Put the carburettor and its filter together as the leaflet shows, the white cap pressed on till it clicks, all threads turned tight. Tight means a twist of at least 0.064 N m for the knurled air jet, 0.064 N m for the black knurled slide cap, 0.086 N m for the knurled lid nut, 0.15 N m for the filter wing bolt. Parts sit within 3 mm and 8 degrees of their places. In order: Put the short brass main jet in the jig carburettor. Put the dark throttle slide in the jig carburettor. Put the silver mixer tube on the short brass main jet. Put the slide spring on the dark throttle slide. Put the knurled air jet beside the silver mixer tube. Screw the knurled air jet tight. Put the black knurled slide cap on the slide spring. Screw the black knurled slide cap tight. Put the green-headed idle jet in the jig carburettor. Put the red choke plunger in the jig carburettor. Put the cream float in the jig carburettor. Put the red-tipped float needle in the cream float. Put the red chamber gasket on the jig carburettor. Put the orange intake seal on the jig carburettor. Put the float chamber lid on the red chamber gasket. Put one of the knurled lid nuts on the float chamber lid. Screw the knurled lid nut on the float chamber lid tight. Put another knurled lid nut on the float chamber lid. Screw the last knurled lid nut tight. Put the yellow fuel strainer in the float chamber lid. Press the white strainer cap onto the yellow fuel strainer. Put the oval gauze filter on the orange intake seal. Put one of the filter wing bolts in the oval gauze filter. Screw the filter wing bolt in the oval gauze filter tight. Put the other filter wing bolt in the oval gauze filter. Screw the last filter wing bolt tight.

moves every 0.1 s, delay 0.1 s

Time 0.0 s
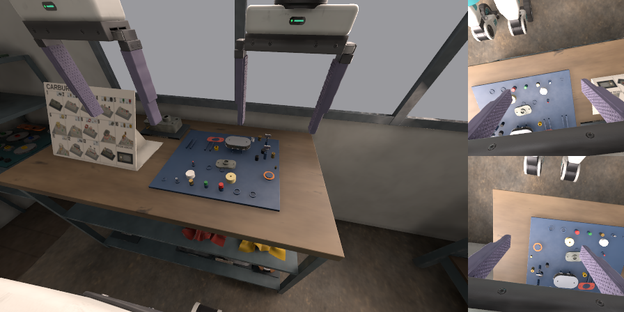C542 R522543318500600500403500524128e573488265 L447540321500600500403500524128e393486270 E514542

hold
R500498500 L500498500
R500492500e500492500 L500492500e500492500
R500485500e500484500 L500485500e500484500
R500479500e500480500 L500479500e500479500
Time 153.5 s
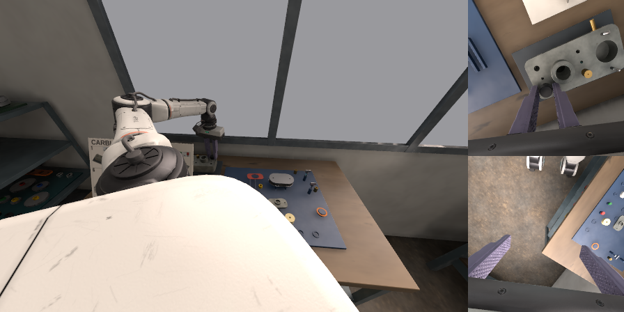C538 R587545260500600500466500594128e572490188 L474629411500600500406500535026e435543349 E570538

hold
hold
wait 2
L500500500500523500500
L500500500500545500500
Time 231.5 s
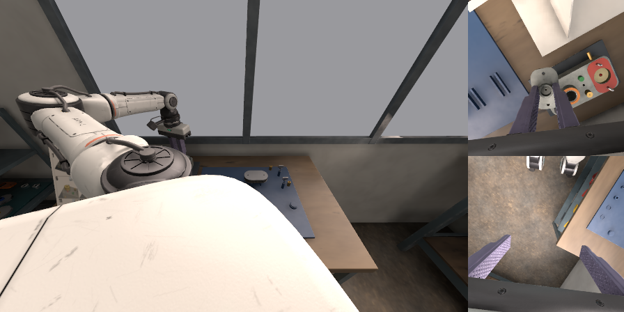C538 R587545260500600500466500594128e572490188 L438617392501600497406502534026e411534326 E570538

L454500520501484501500
L458504519501485501500
L464507516502487501500
L477509510502492501500
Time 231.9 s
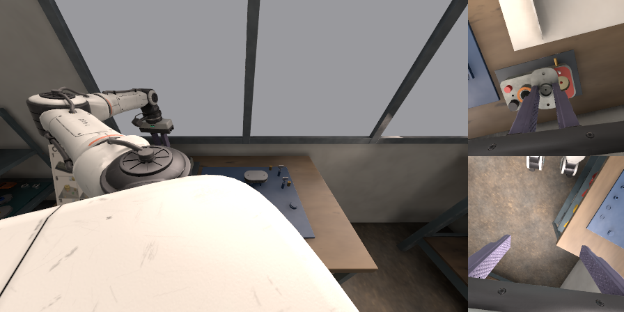C538 R587545260500600500466500594128e572490188 L417617401501600499400501509026e413536329 E570538

L491510505501496501500
L498506502
L500502500
hold
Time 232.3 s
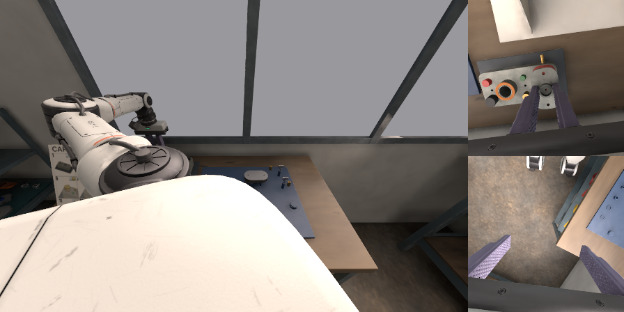C538 R587545260500600500466500594128e572490188 L411621404500600500400500501026e414539330 E570538

hold
hold
L500503501
L500506501500499500500
L501506501
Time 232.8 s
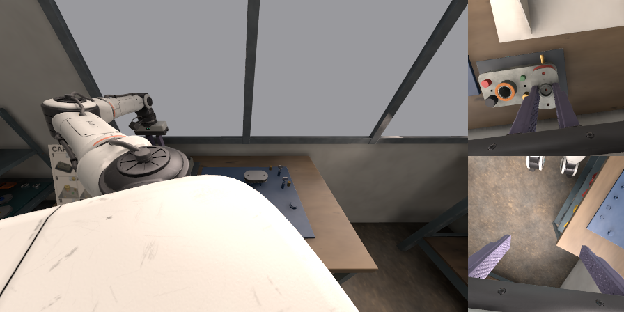C538 R587545260500600500466500594128e572490188 L411621404500600500400500501026e414539331 E570538

L501505500
L500505500
L500507500
L500509500
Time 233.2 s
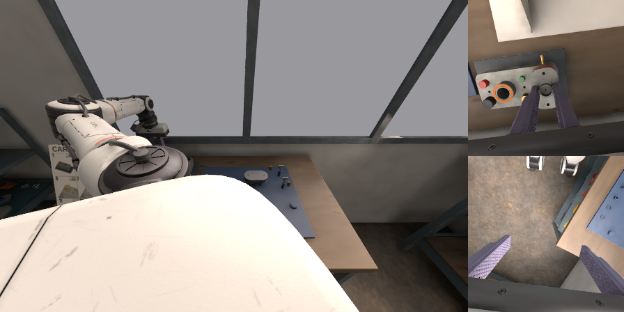C538 R587545260500600500466500594128e572490188 L411624405500600500400500500026e414540331 E570538

L500510500
L500509500
L500506500
L500503500
